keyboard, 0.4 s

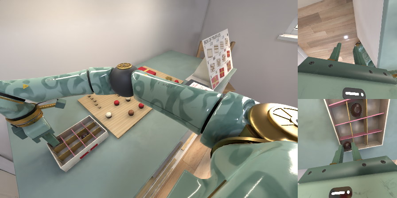R -346 387 213, 0 100 0, 78 0 -63, 25. L -519 352 -19, 0 100 0, 94 -1 34, 38. Base. Head -46 42. Camera 1240, 0 66 75, 100 0 0

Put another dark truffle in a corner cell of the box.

R> d1 f3 x3
